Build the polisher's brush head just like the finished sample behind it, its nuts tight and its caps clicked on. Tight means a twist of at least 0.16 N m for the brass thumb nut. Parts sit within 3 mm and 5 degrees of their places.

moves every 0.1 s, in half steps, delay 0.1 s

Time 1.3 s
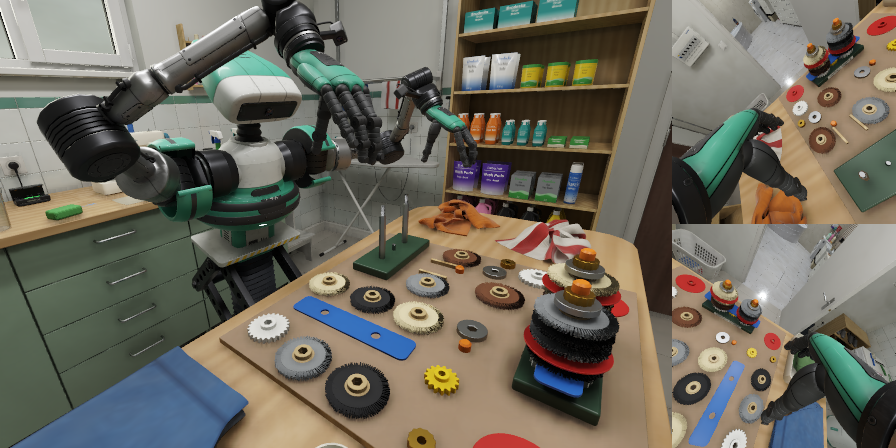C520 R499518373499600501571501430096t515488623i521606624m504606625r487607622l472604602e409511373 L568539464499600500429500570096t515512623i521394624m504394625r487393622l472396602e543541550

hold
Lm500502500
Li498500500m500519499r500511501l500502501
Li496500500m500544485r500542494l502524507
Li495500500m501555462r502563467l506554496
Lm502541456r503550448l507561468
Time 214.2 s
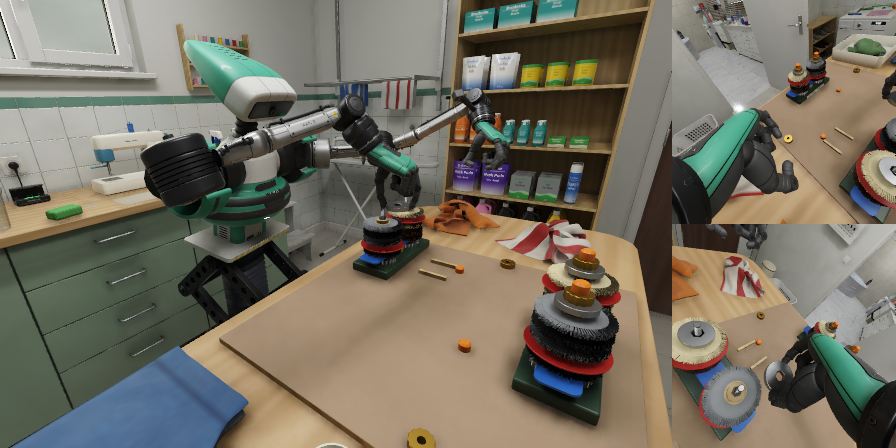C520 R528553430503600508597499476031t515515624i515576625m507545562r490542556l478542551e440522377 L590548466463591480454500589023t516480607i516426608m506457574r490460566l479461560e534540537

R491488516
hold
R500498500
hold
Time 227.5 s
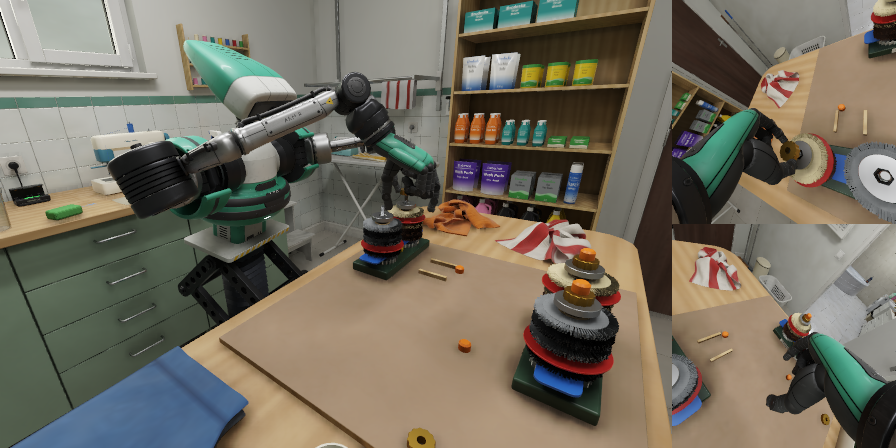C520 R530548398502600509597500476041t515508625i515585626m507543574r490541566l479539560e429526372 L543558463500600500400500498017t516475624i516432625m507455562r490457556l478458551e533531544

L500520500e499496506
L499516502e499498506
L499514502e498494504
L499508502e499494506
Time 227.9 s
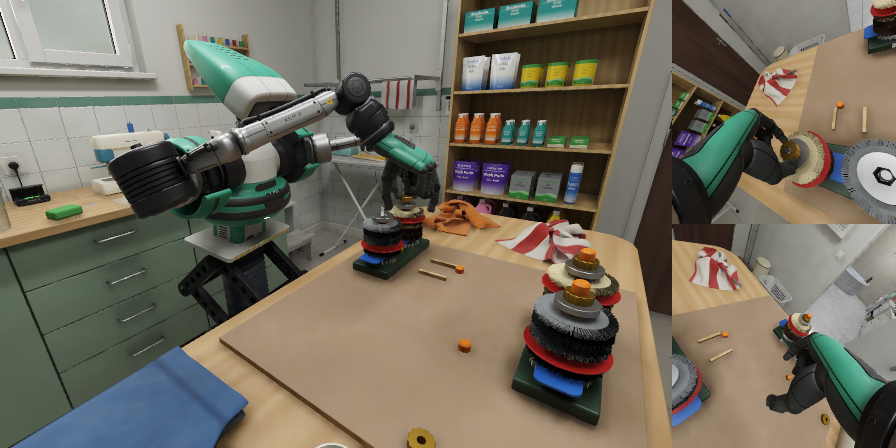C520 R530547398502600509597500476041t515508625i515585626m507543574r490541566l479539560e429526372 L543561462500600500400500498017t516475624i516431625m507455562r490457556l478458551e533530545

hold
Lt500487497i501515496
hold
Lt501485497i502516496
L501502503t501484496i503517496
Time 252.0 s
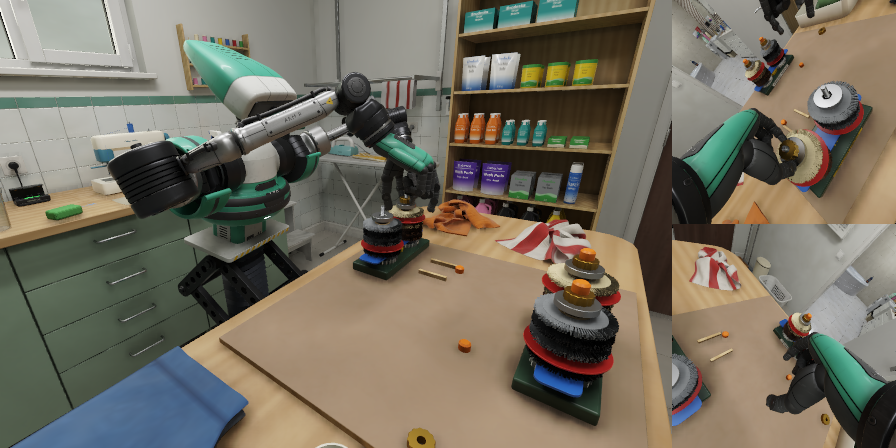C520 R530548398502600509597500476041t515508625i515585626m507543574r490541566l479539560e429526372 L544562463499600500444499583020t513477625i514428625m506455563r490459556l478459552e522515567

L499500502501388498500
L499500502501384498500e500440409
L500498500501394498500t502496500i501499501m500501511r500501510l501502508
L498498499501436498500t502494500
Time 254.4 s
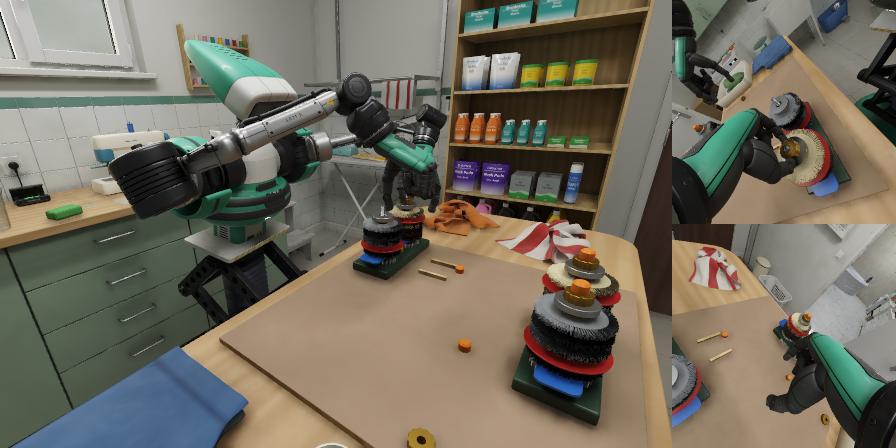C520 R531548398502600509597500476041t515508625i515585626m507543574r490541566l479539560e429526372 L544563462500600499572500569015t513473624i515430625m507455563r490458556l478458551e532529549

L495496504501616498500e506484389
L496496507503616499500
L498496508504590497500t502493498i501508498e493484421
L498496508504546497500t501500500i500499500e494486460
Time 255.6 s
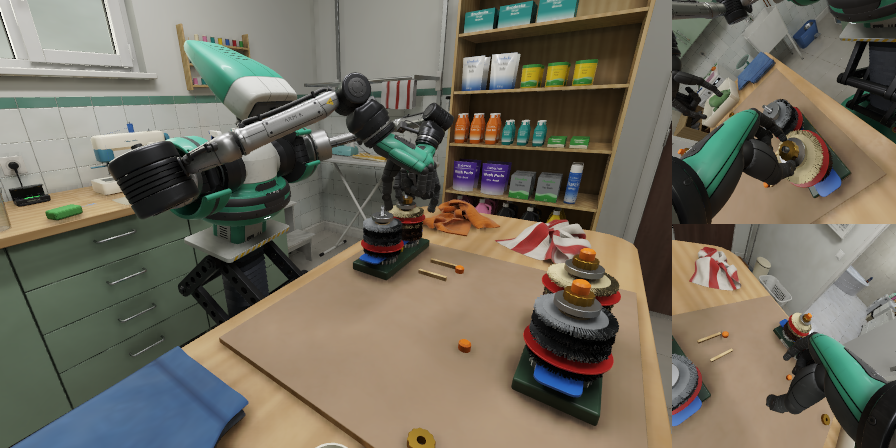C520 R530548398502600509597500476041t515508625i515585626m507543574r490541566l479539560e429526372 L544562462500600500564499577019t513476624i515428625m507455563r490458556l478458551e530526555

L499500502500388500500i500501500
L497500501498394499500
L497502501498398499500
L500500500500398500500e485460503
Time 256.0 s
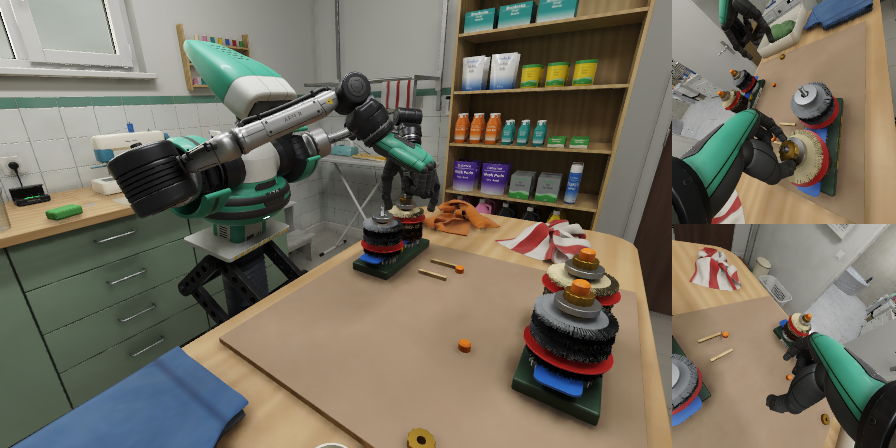C520 R530547398502600509597500476041t515508625i515585626m507543574r490541566l479539560e429526372 L544562463499600500481500598019t513475624i515428625m507455563r490458556l478458551e523521569

L500500500501398498500i500502500
L500500500501394498500
L502500501501388498500e502442435
L502500501501384498500
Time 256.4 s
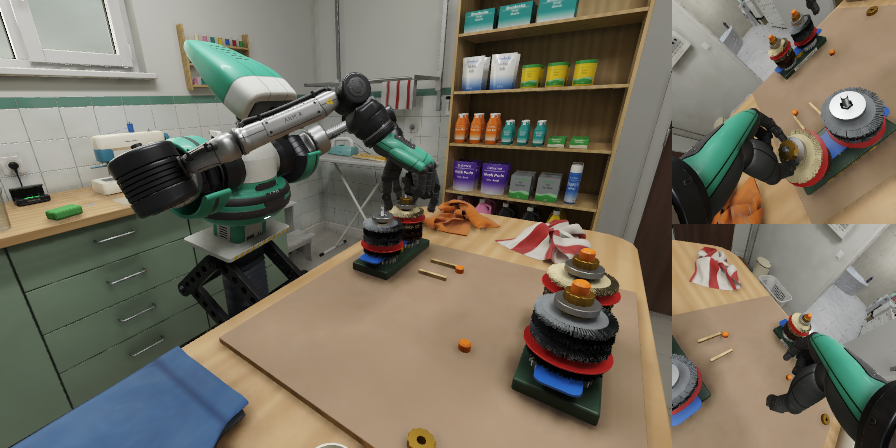C520 R530547398502600509597500476041t515508625i515585626m507543574r490541566l479539560e429526372 L543563463498600499419499559019t513475624i515428625m507455563r490458556l478458551e523511562

L502498501502388496500t502500500i500501500m500502511r500502510l501503509e499444403
L502498501502426496500t503493499i501506499m500502510r500502509l501503508
Lt503487497i501512497m500501505r500500504l501501504
Lt503482495i502516496m500500497r500500497l500500498
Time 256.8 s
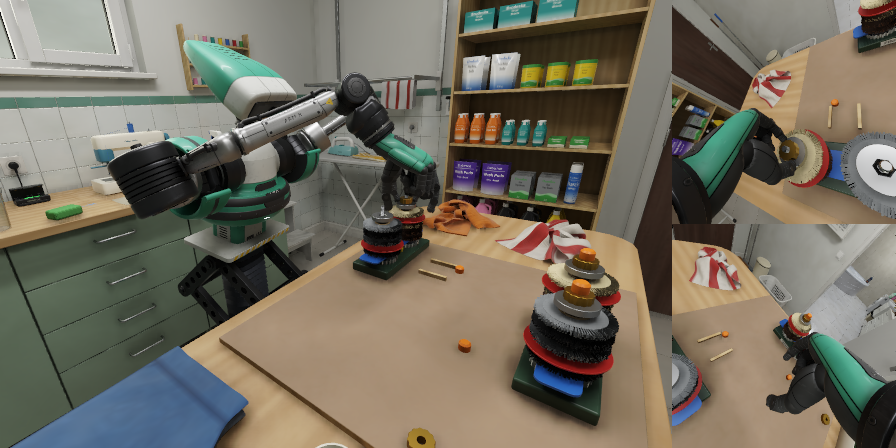C520 R530548398502600509597500476041t515508625i515585626m507543574r490541566l479539560e429526372 L544563463499600499400499500017t513476624i516431625m507457572r490460564l479461558e523504549

L501498503501506498500t503482495m500500497r500500497l501500497
L502498501501538498500t503482495m500500497r500500497l501500498
L501498498500574500500m500500497r500500497l501499498e500530566
L500498500500594500500m500500497l500500498
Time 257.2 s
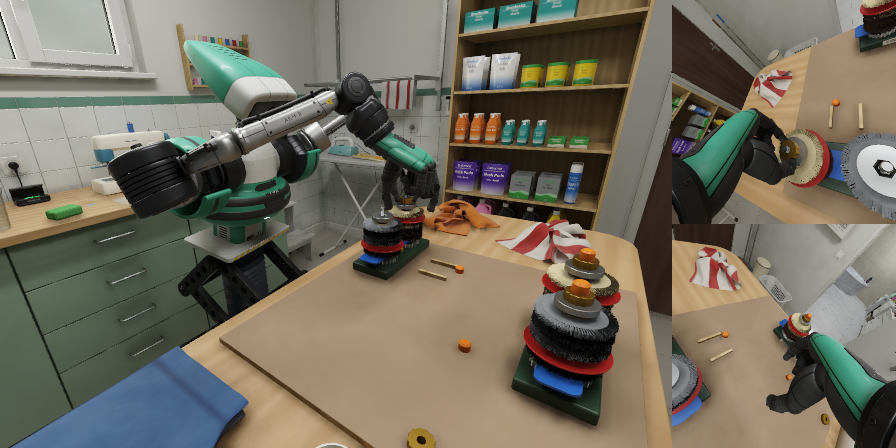C520 R530547398502600509597500476041t515508625i515585626m507543574r490541566l479539560e429526372 L544563463500600500402500517015t514475624i515432625m507457568r490460560l479460555e523507556

L500496500498600499500m500500497r500499497l500500498
L498498499498600499500e496548562
L498496499498600499500t501483496m500499498l500499498
L496496498498600499500
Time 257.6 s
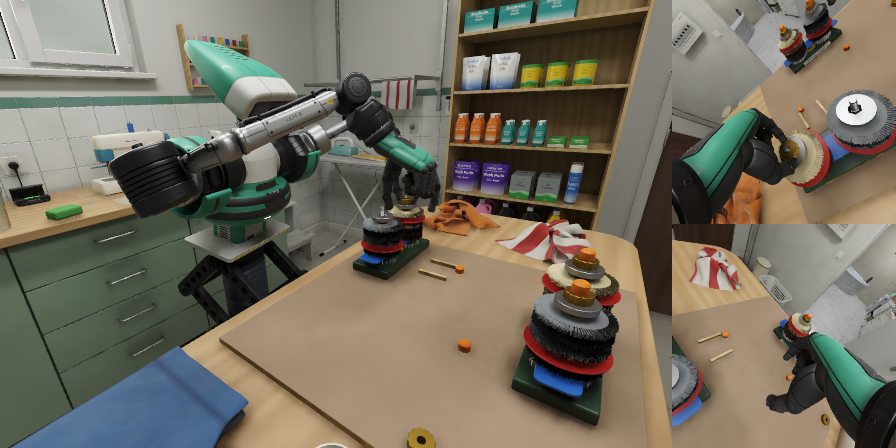C520 R531548398502600509597500476041t515508625i515585626m507543574r490541566l479539560e429526372 L544563463500600501437500578015t515474624i515431625m507457565r491459557l479460553e522517568

L498496499499600502500t501484496i502516496m500499499r499499499
L498496499499600502500
L497496501498600499500m500499499r499499499l500499499e521524470
L497496501498600499500
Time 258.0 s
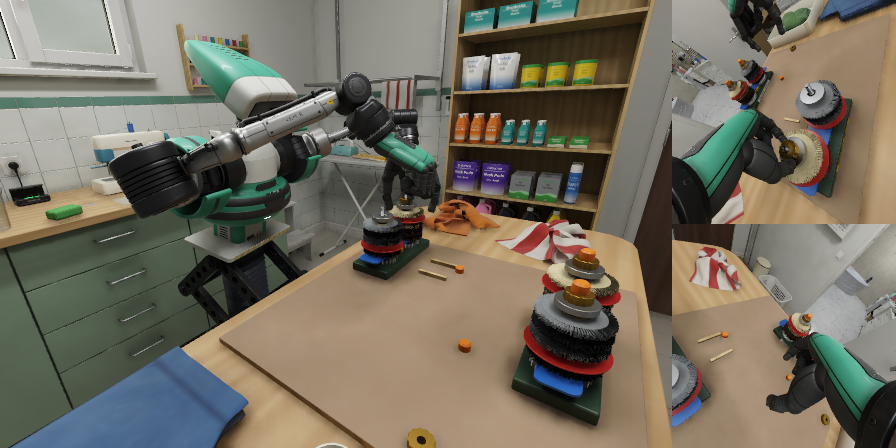C520 R531548398502600509597500476041t515508625i515585626m507543574r490541566l479539560e429526372 L544563463500600501504500600015t514473624i515430625m507456563r490458556l479459551e526524566

L497496501500602500500
L497496501500602500500e526510423
L496496503500596500500t498488497i502514497r500499500
L496496503500564500500t498495499i501505499
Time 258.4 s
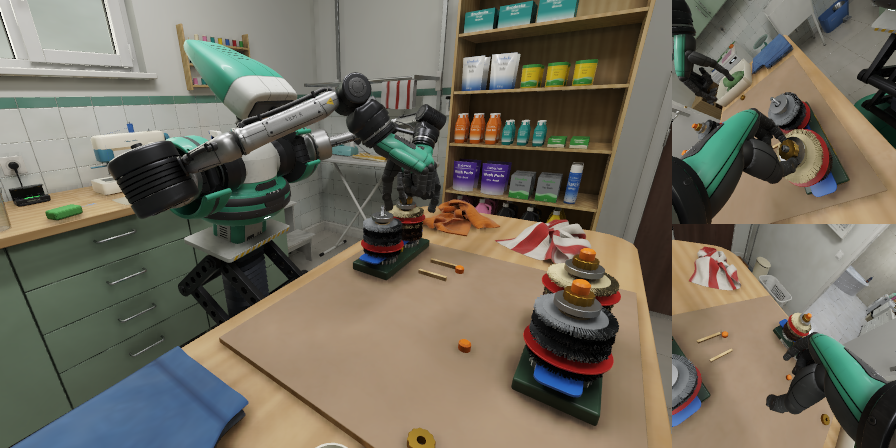C520 R531548398502600509597500476041t515508625i515585626m507543574r490541566l479539560e429526372 L544563462500600500569500572016t518473624i514430625m507455563r490458556l478458551e531526551

L500498500500474500500t498500500i500499500r500501500
Lt497501500r500501500
Lt498501500i500498500
Li500499500
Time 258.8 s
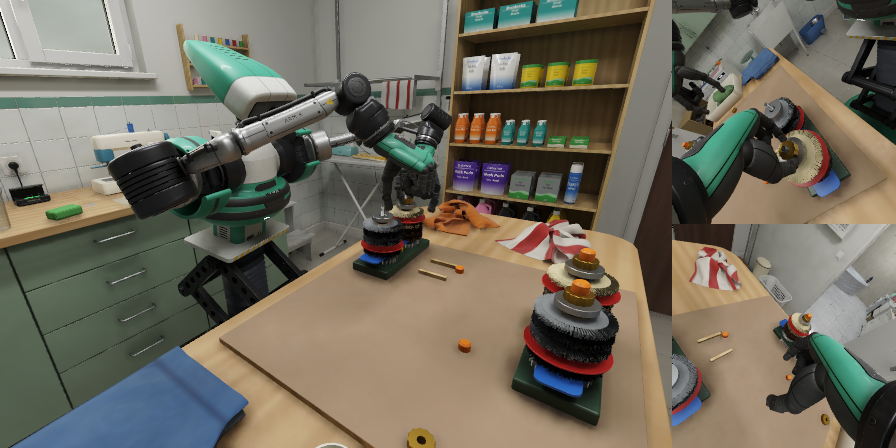C520 R530547398502600509597500476041t515508625i515585626m507543574r490541566l479539560e429526372 L544562463500600500567500574019t516475625i514428625m507455563r490458556l478458551e531527554

hold
Lt500504500i500497500
L499500502500498500500i500498500
Lt500504500m500500501r500500501l500500501
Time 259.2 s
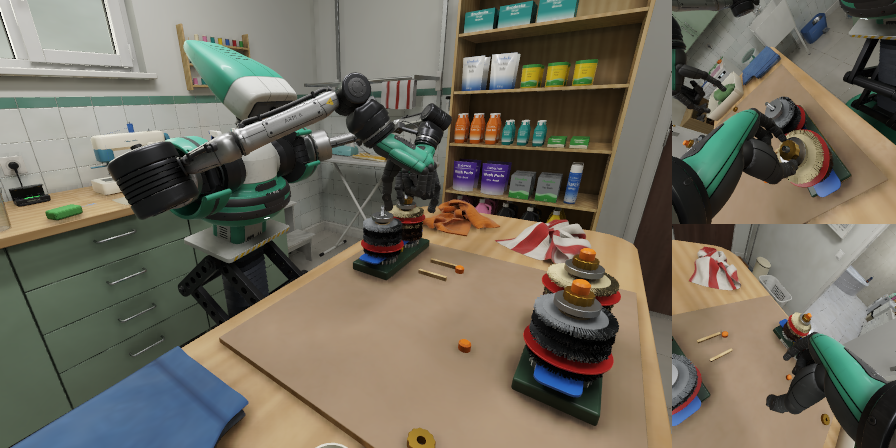C520 R530548398502600509597500476041t515508625i515585626m507543574r490541566l479539560e429526372 L544563462500600500567500574022t516478625i514426625m507455563r490458556l478458551e531527554

Lm500501505r500500503l500501503
Lt499501500m500501506r500501503l501503504
Lt499501500m500500506r500501507l500501504
Lm500500506r500501505
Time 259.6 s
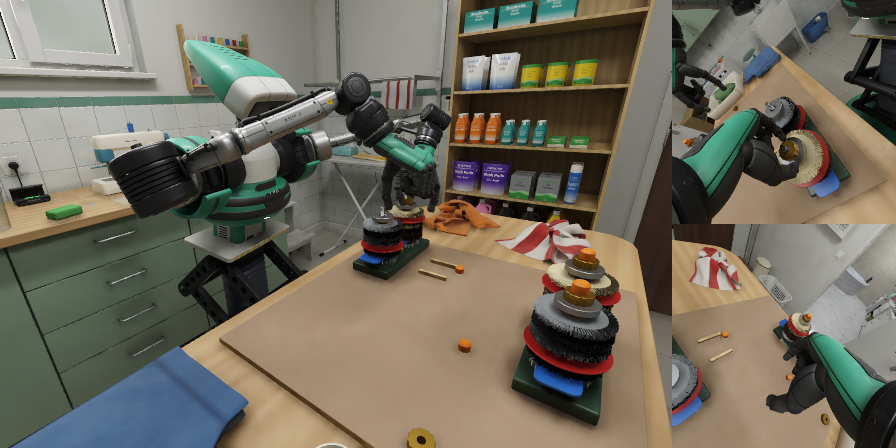C520 R530548398502600509597500476041t515508625i515585626m507543574r490541566l479539560e429526372 L544563462500600500566500575025t516480625i514425625m507456568r490459559l478460554e531527554

Li501501500m500501505l500500502
Lr500500502l501500502
L499498502r500500502
L496496503r500500502l500500502e498494504
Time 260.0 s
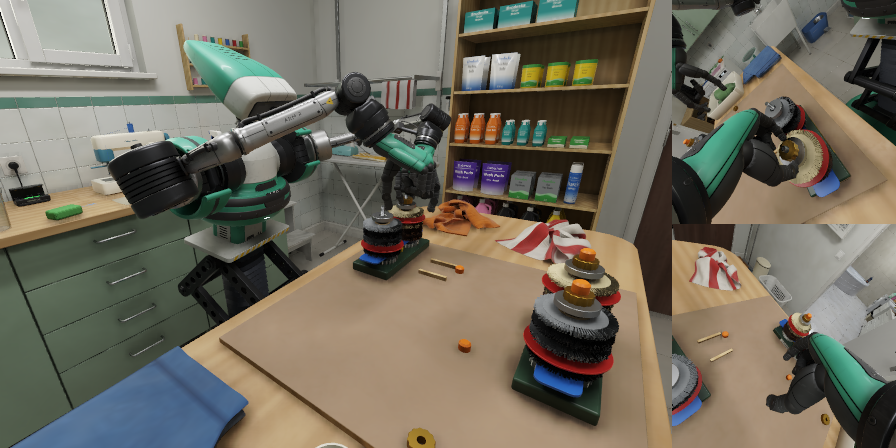C520 R530548398502600509597500476041t515508625i515585626m507543574r490541566l479539560e429526372 L544563462500600500566500575024t515481625i515426626m507457574r490460565l479460557e531527554

L495496502500486500500e494488515
L496498500500454500500l500500501
L497500501500428500500l501500501
L499498502498418499500
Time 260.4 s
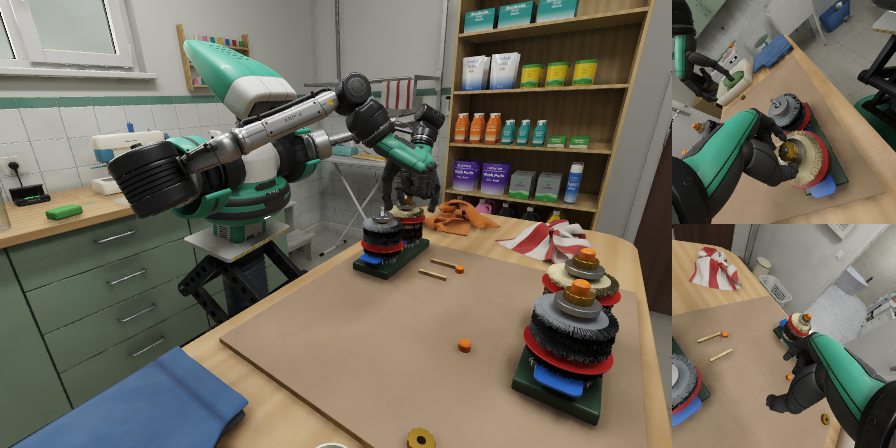C520 R530548398502600509597500476041t515508625i515585626m507543574r490541566l479539560e429526372 L543562463500600500542500591024t515481625i515426626m507457574r490460566l478460559e528525561

L499498502498414499500e476484548
L498500499500414500500l500501501
L498500499500428500500
L498498499498460499500e489484512
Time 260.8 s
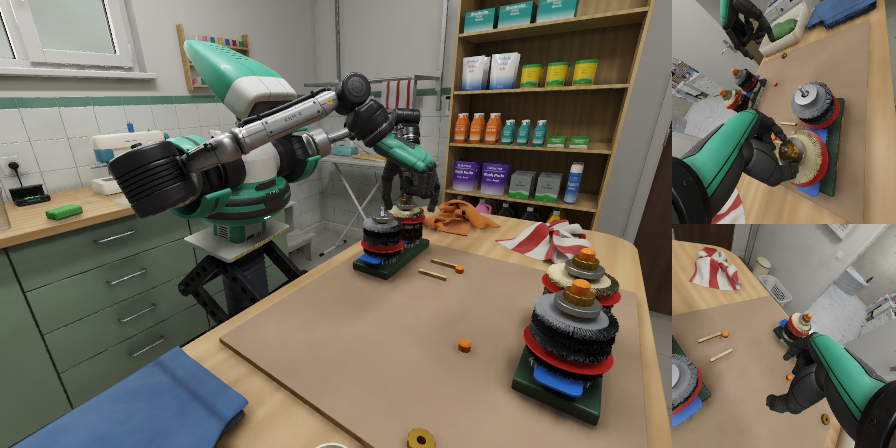C520 R530547398502600509597500476041t515508625i515585626m507543574r490541566l479539560e429526372 L543562463500600500490500600024t515481625i515426626m507457574r490460566l479461560e525523568

R500500500
L500500500500498500500
L500500500
hold
hold
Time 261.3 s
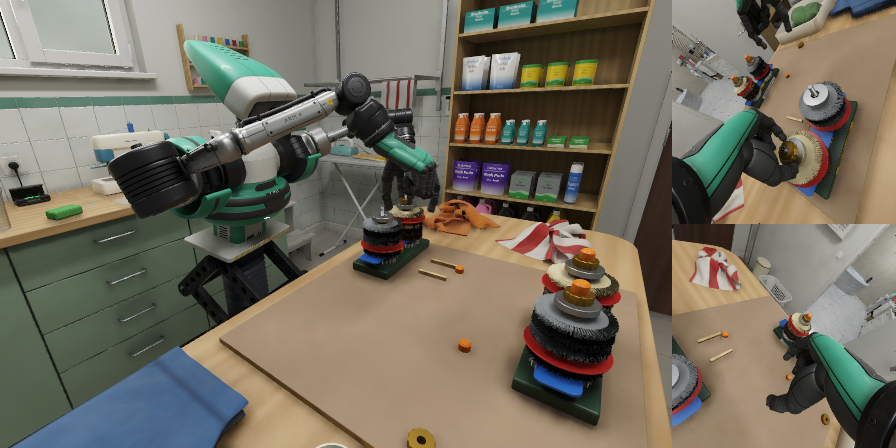C520 R530548398502600509597500476041t515508625i515585626m507543574r490541566l479539560e429526372 L543562463501600500479501598024t515481625i515426626m507457574r490460566l479461560e523521570

hold
L500500500502502501500t500495500i500505500
Lt500494500
Lt500494500i500505500
L500500500500502500500t500495500i500500499
L499500502500508500500t500497499i500504499
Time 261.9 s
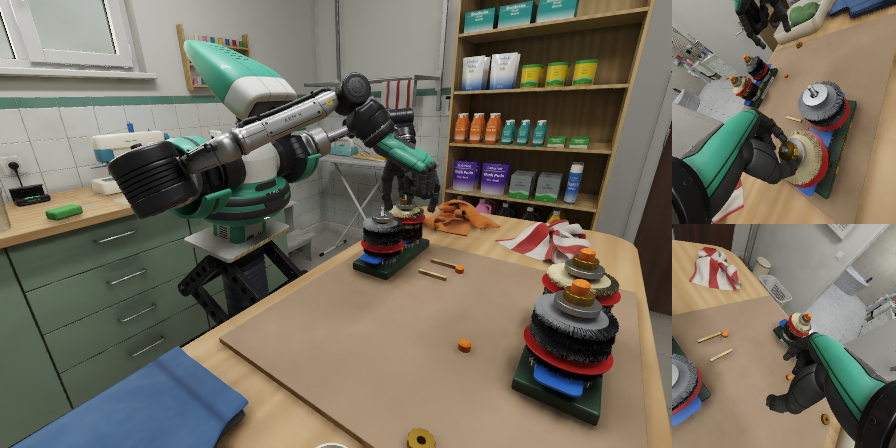C520 R530548398502600509597500476041t515508625i515585626m507543574r490541566l479539560e429526372 L543562462500600500480500598018t515476625i515429626m507457574r490460566l479461560e524521569

L499498502500522500500t501487497i502514497m500500499r500500498l500499498
L500498500499534502500t502478493i503524493m500500497r500500497l501500497
L500498500499540502500t502474491i504529490l501499497
L497498501500540500500t500475491i504527491m500500497r500500497l501499497
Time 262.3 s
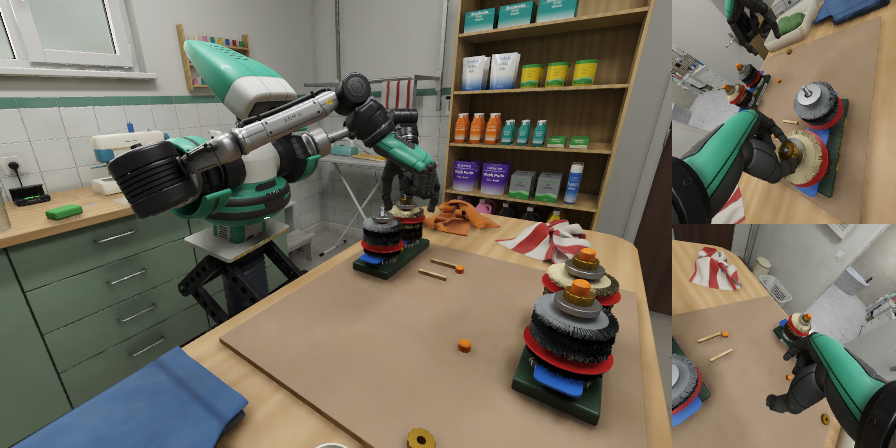C520 R530548398502600509597500476041t515508625i515585626m507543574r490541566l479539560e429526372 L543562463500600500494500600015t517474624i515430625m507457572r490460564l479461558e524522568

L497498501500540500500i505528490m500500497r500500497
L496498500500538500500t497475491m500500497l500500498
L497498501500486500500t495476491m500500497r500500497l500500498
hold
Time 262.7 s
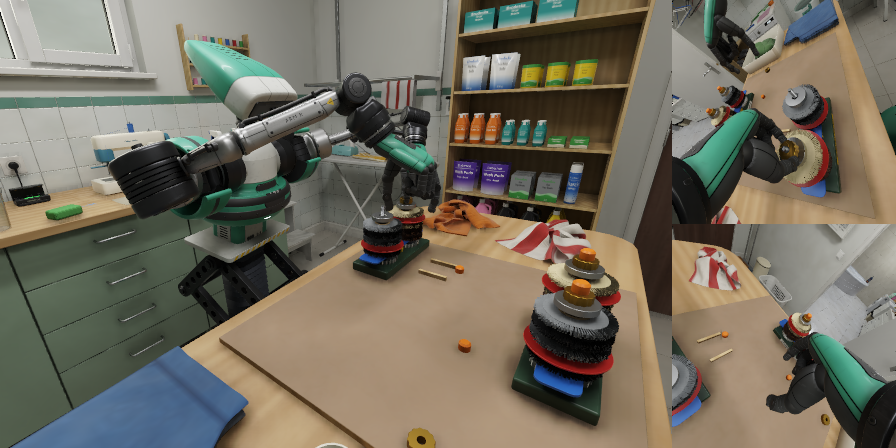C520 R531548398502600509597500476041t515508625i515585626m507543574r490541566l479539560e429526372 L544562462500600500521500598014t521473624i514431625m507457568r490460561l479460555e526524566

Lt495475491m500500497r500499497l500499498
hold
hold
L500498500500516500500m500499498r500499498l500499498
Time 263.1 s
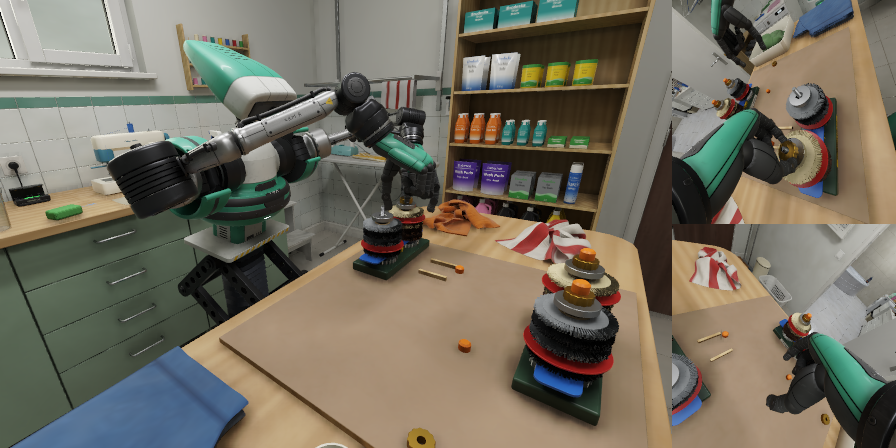C520 R530548398502600509597500476041t515508625i515585626m507543574r490541566l479539560e429526372 L544562463500600500509500600014t517473624i514431625m507457565r490459558l478459553e526524567

L499498502500528500500
L499498502500524500500
Lt495475491m500499499r499499499
L497498501
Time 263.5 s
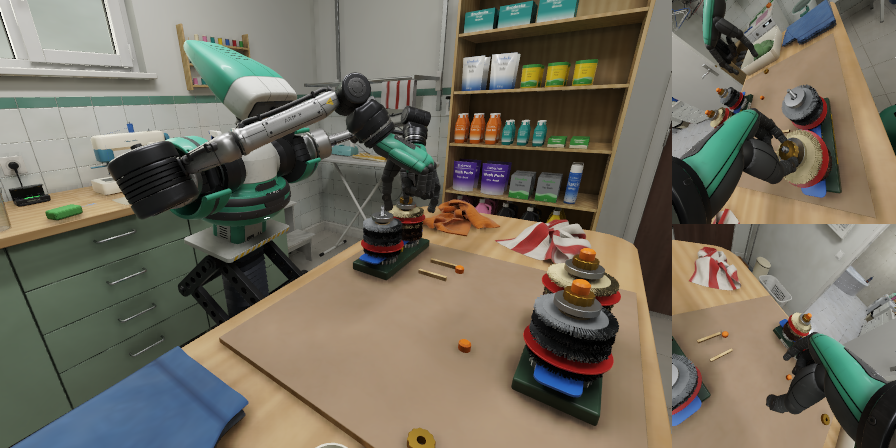C520 R531548398502600509597500476041t515508625i515585626m507543574r490541566l479539560e429526372 L544562463500600500522500597015t519473624i514431625m507456563r490458556l478458551e527525565

hold
Lt496481495i504521494
Lt498494499i501507499
L497498501500500500500t500501500i500499500
Lt500501500i500499500
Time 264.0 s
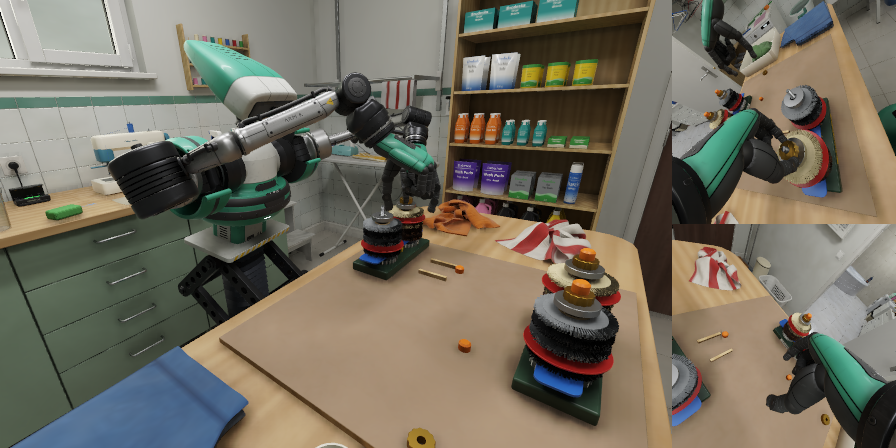C520 R530548398502600509597500476041t515508625i515585626m507543574r490541566l479539560e429526372 L544562463500600500522500598017t520474624i514430625m507455563r490458555l478458551e527525565

L499498502500502500500t500501500i500498500
Lt500502500i500498500
L500500500t499507500i500495500m500501502r500501502l500501501
Lt498507500i501495500m500501506r501503503
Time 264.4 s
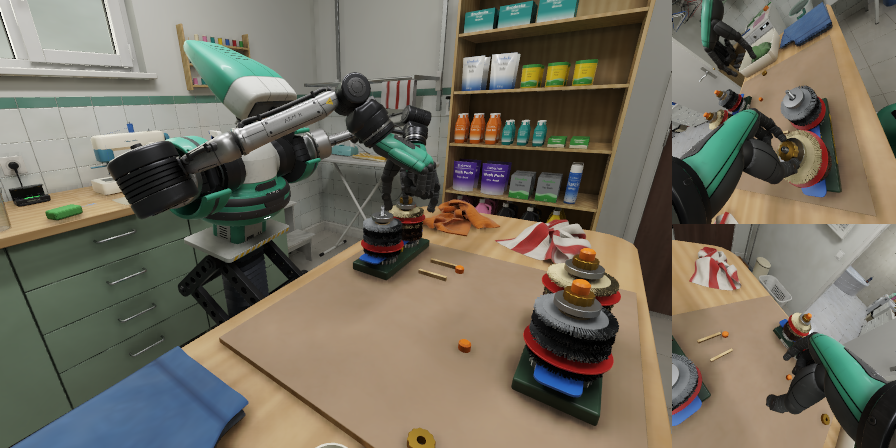C520 R530548398502600509597500476041t515508625i515585626m507543574r490541566l479539560e429526372 L543562463500600500523500597021t519477624i514426625m507455563r490458556l478458551e527525565

Lt497505500i501497500r500502506l501502505
R498500499t500501500i501498500 L500498500t497502500i501500500m499500506r500501504l501501503
R498504487t500507500i501496500 L500488500i500501500m499500506r500500503l501501506e497490501
R497512473t500509500i500496500 L500474504r500499504
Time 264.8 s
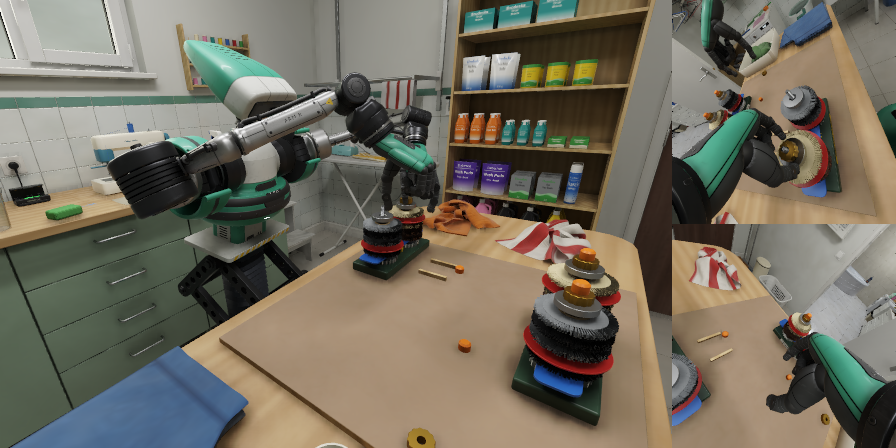C520 R530548397502600509597500476039t515509625i515583626m507543574r490541566l479539560e429526372 L544562463500600500523500597027t516482624i515423625m506456571r490460561l479460556e527525565

R492524448497498501500t500503500i500496500 L499454522t499501500m500500503l500501504
R488536427t500503500i500495500 L499444543r500499503l500500502
R486540410497498501500t500499500i500499500 L501444569r500500502
R485544403497496501500t500505499i500495499l500500499 L502458588
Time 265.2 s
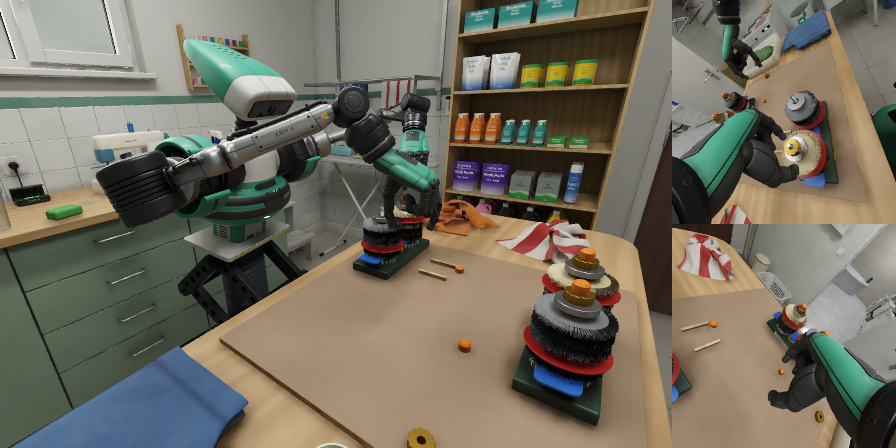C520 R528555383501600507597501478031t515515625i515578626m507543574r490541566l479539560e424530369 L544551471500600500523500597028t515483624i515424625m506456574r490459565l478461560e524523570

R484546400496496500500t500501500i500498500l501500500 L501474594
R484546400t500502500i500496500 L502488588
R484546397497498501500i500501500l500500501 L501496564
R485548396497496501500i500501500e490514497 L501498539
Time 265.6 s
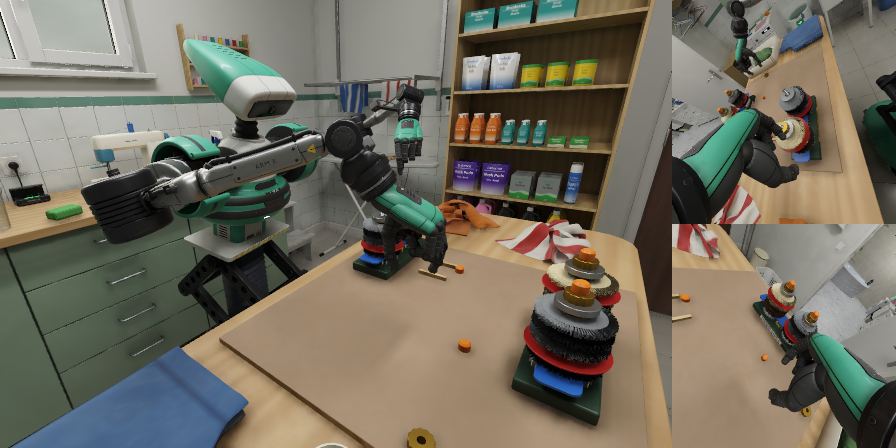C520 R525564361501600505598500480027t515517625i515575625m507543574r490541566l479539560e419536368 L544548489500600499523501597028t515483624i515424625m506456574r490459566l478461560e517528582

R486548396496496500500e495512497 L500500516e491496511
R485548398496498500500e503514499 L500500504e495494504
R484546400496498500500
R484544400496498500500
